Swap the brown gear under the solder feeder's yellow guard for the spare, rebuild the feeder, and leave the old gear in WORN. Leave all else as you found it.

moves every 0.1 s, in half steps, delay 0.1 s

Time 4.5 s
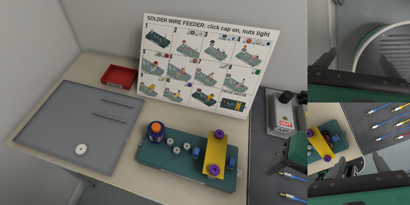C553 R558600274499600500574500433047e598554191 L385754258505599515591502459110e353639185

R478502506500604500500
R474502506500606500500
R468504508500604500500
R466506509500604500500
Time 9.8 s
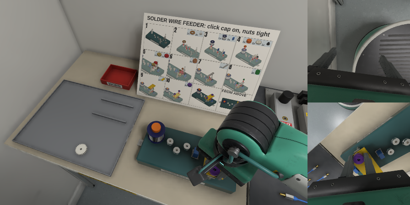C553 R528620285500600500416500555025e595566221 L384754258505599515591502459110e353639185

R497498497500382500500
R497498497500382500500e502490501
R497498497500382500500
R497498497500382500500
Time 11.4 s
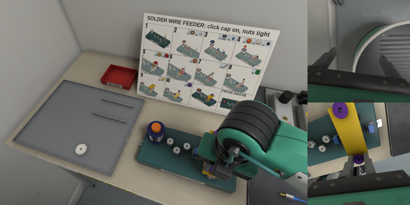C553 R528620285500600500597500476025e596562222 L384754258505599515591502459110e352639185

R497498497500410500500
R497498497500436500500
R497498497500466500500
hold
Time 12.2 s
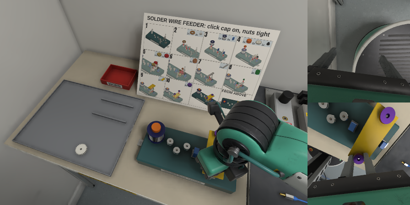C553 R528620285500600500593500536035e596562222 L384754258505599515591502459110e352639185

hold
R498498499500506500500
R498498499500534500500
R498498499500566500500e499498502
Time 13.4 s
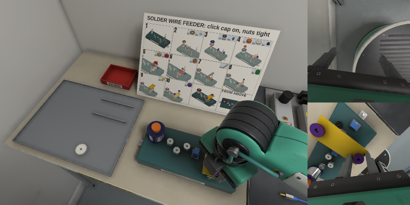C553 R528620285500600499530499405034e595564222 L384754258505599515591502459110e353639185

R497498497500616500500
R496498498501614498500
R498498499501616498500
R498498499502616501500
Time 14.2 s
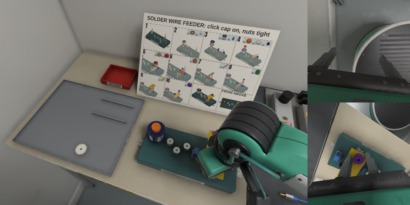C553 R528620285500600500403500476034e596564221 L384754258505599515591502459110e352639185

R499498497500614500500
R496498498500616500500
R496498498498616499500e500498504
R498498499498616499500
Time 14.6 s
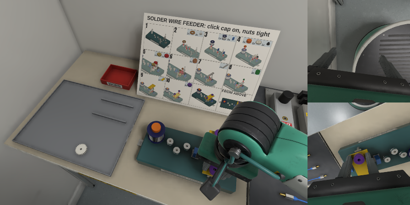C553 R528620285500600500425500567034e595566221 L384754258505599515591502459110e353639185

R498498499501614498500
R499498497501612498500
R499498497500590500500
R498498499500562500466
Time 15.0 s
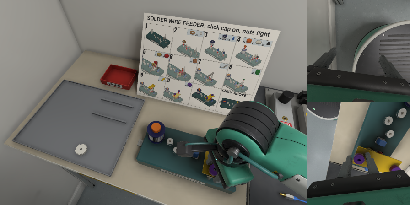C553 R528620285500600500499500600034e595567221 L384754258505599515591502459110e352639185

R496498498500532500500
R496498498500512500500
hold
R497498497500494500500
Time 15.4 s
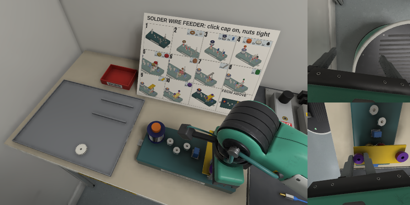C553 R528620285500600500520500598025e595567221 L384754258505599515591502459110e352639185

R497498497500464500500
R497498497500432500500e498492504
R497498497500404500500
R497498497500388500500
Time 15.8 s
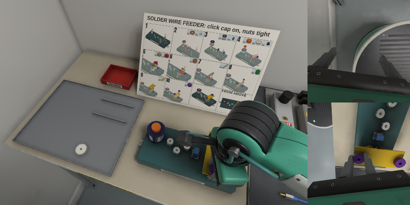C553 R528620285500600500487500599025e595566221 L384754258505599515591502459110e352639185

R497498497500382500500
R497498497500382500500
R497498497500382500500e498492504
R497498497500382500500
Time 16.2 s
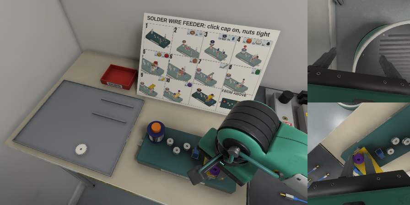C553 R528620285500600500417500555025e595565221 L384754258505599515591502459110e353639185

R497498497500380500500
R497498497500380500500
R497498497500382500500
R497498497500384500500e502490501
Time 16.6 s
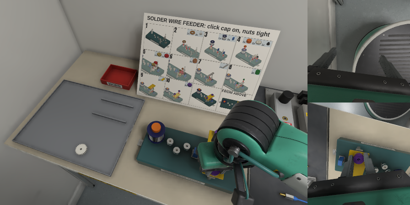C553 R528619285500600500402500482025e595565221 L384754258505599515591502459110e353639185

R497498497500380500500
R497498497500382500500
R497498497500382500500
R497498497500382500500
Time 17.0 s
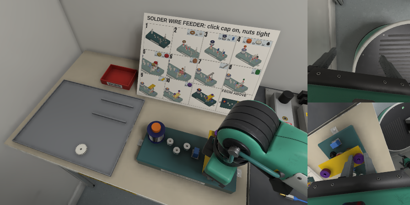C553 R528619285500600500450500414025e596564222 L384754258505599515591502459110e353639185

R497498497500382500500
R497498497500382500500e503492499
R497498497500382500500
R497498497500382500500
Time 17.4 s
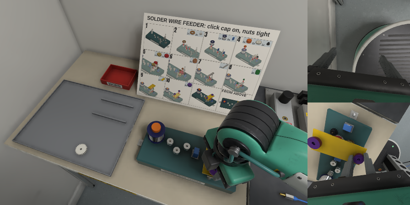C553 R528619285500600500544500410025e596563222 L384754258505599515591502459110e352639185

R497498497500382500500
R497498497500382500500
R497498497500384500500e503492499
R497498497500388500500
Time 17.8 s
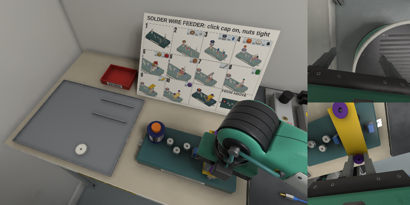C553 R528619285500600500597500476025e596562222 L384754258505599515591502459110e352639185

R497498497500408500500
R497498497500434500500
R497498497500466500500
hold
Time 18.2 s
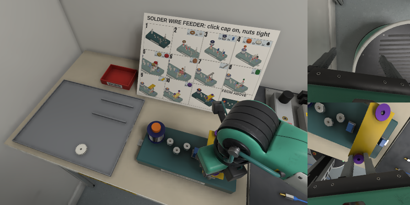C553 R528619285500600500594500534025e596562222 L384754258505599515591502459110e352639185

hold
R497498497500498500510
R497498497500498500509
R498498499500500500500
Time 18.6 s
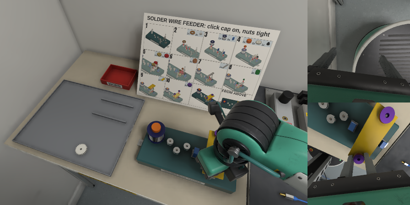C553 R528619285500600500593500536035e596562222 L384754258505599515591502459110e352639185

R498498499
R498498499500506500500
R498498499500534500500
R498498499500566500500
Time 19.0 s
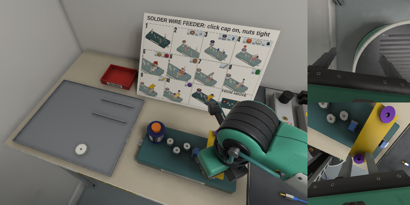C553 R528619285500600500595500531034e596562222 L384754258505599515591502459110e352639185

R496498498500592500500e499500502
R496498498500608500500
R498498499500616500500
R499498497500616500500
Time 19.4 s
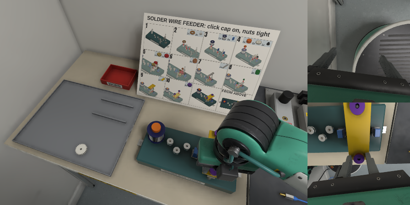C553 R528619285500600500592500462034e596563222 L384754258505599515591502459110e353639185

R499498497501616498500e499498502
R499498497501616498500
R498498499500616500500
R498498499500616500500
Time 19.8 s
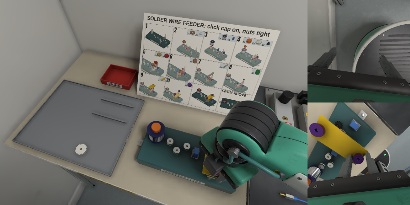C553 R528619285500600500530500405034e596563222 L384754258505599515591502459110e353639185

R498498499500616500500
R496498498500616500500e500502500
R496498498500616500500
R498498499501614498500
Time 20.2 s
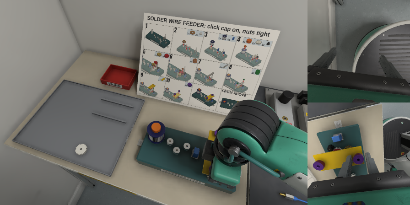C553 R528619285500600499447499415034e595564222 L384754258505599515591502459110e353639185

R498498499501616498500e499502502
R496498498500616500500
R497498497500616500500
R499498497501616498500
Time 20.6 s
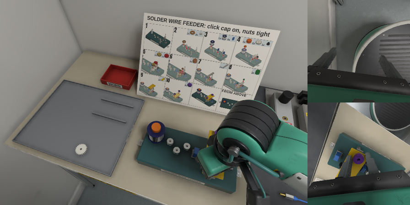C553 R528619285500600499401500486034e595565221 L384754258505599515591502459110e353639185

R498498499501616498500e503500499
R498498499500616500500
R498498499500616500500
R498498499500616500500
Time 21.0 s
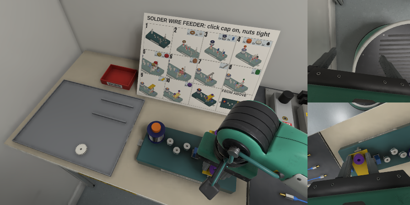C553 R528619285500600500425500566034e595566221 L384754258505599515591502459110e352639185

R498498499500616500500e500500500
R497498497500612500500
R497498497501590498500
R498498499500562500466
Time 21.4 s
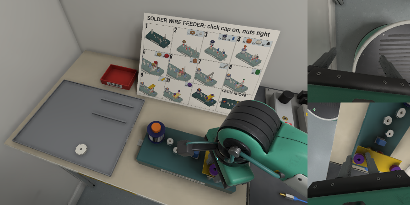C553 R528619285500600500490500600034e595566221 L384754258505599515591502459110e352639185

R498498499500532500500
hold
hold
R497498497498494499500
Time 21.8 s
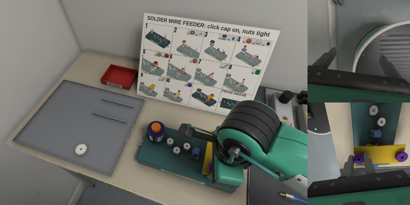C553 R528619285500600500520500598025e595567221 L384754258505599515591502459110e352639185

R497498497498466499500
R497498497500432500500
R497498497500406500500
R497498497500390500500e498492504
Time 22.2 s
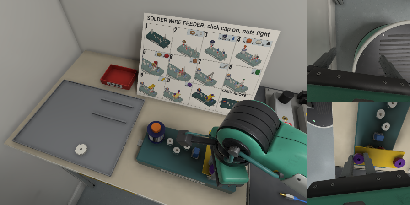C553 R528619285500600500486500599025e595567221 L384754258505599515591502459110e352639185

R497498497500384500500
R497498497500382500500
R497498497500382500500
R497498497500382500500
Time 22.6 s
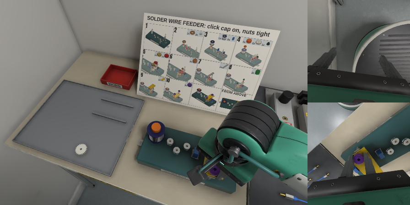C553 R528619285500600500416500555025e595566221 L384754258505599515591502459110e353639185

R497498497500382500500e498492504
R497498497500382500500
R497498497500382500500
R497498497500384500500
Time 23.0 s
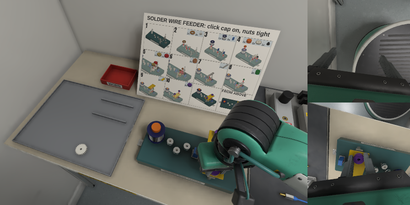C553 R528619285500600500404500472025e595565221 L384754258505599515591502459110e353639185

R497498497500382500500
R497498497500382500500e498492504
R497498497500382500500
R497498497500382500500
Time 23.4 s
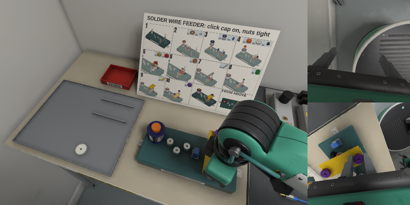C553 R528619285500600500460500408025e596563221 L384754258505599515591502459110e353639185

R497498497500384500500
R497498497500382500500
R497498497500382500500e502490501
R497498497500382500500
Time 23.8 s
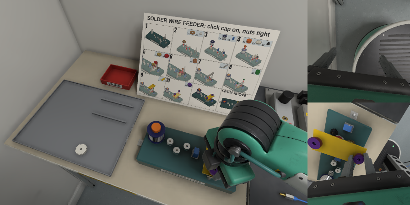C553 R528619285500600500544500410025e596563222 L384754258505599515591502459110e353639185

R497498497500384500500
R497498497500384500500
R497498497500382500500
R497498497500386500500
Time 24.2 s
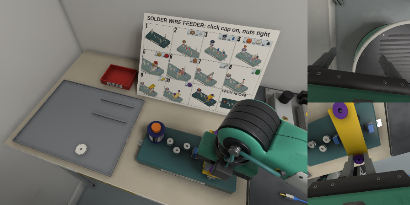C553 R528619285500600500597500475025e596562222 L384754258505599515591502459110e353639185

R497498497500408500500e503494499
R497498497500436500500
R497498497500466500500
hold
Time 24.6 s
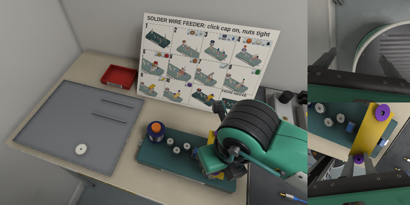C553 R528619285500600500595500530025e596562222 L384754258505599515591502459110e352639185

hold
R497498497500500500510
R497498497500500500509
hold
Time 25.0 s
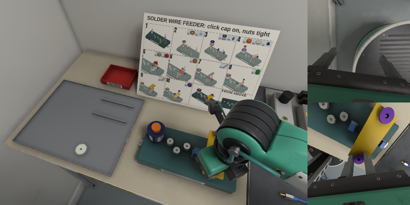C553 R528619285500600500594500535035e596562222 L384754258505599515591502459110e352639185

hold
R498500499500504500500
R498500499500532500500
R498498499500566500500
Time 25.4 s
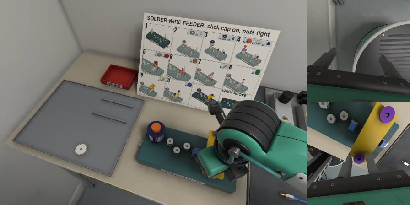C553 R528619285500600500595500531034e596562222 L384754258505599515591502459110e352639185

R498496499500594500500
R498498499500608500500e500498500
R499498497500614500500
R499498497500616500500
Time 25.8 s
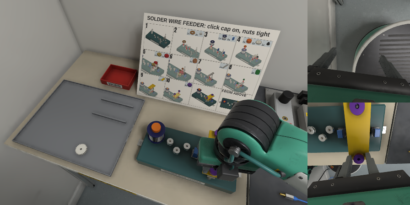C553 R528619285500600500592500461034e596562222 L384754258505599515591502459110e353639185

R497500497500616500500
R498498499501616498500
R498498499501616498500e498502504
R496498498500616500500
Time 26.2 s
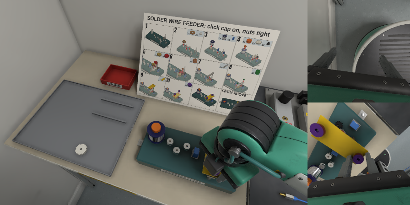C553 R528619285501600500530500405034e596563222 L384754258505599515591502459110e353639185

R496498498500616500500
R498498499500614500500
R498498499502616501500e502496496
R499498497500616500500
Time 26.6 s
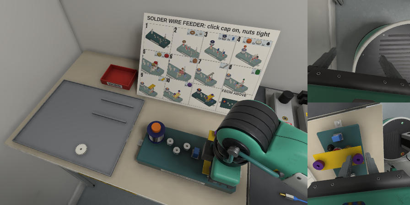C553 R528619285500600499456500410034e595564222 L384754258505599515591502459110e352639185

R499496497500616500500
R498498499501616498500
R498498499501616498500
R496498498500616500500
